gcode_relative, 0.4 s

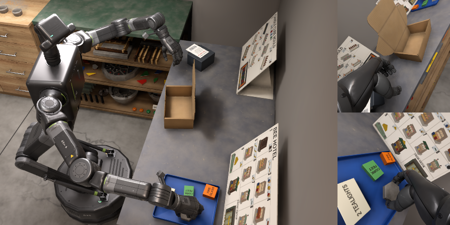R 610 -557 20, 1 -5 -100, 98 21 0, 51, tips 15 13 124, 23 80 126, 6 80 125, -10 40 63, -21 39 57. L 526 234 136, 0 0 -100, -76 65 0, 44, tips 15 -17 124, 21 -76 126, 4 -77 125, -12 -77 122, -28 -79 109. Base. Camera 573 -1115 1250, -3 66 -75, 100 3 -2

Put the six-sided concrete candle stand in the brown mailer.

T1 G91 G1 X-0.1 Y-0.6 Z37.6 A0.0 B0.0 C0.0 S36.2
T1 M100 (thumb) -0.2 1.1 0.0
T1 M100 (middle) 0.0 -1.1 -0.1
T1 M100 (ring) 0.1 -0.1 -2.6
T1 M100 (little) -0.3 0.1 -2.5
T2 G91 G1 X0.0 Y-0.3 Z0.1 A0.0 B0.0 C0.0 S44.2
